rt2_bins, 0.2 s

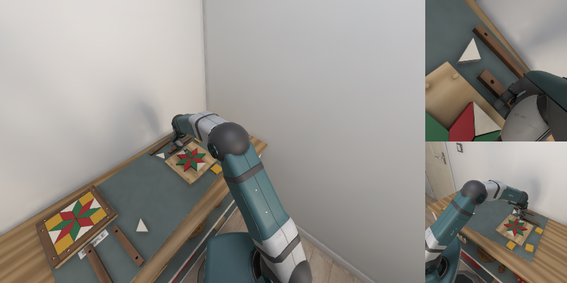R 563 387 61, -7 -27 -96, 61 75 -26, 41, tips 15 8 124, 15 85 125, 7 43 74. Base. Camera 21 178 680, 71 4 -71, 6 -100 0

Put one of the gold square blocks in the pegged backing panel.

0 149 118 137 132 116 128 145 128 128 128 128 128 128 128 128 128 128 128 128
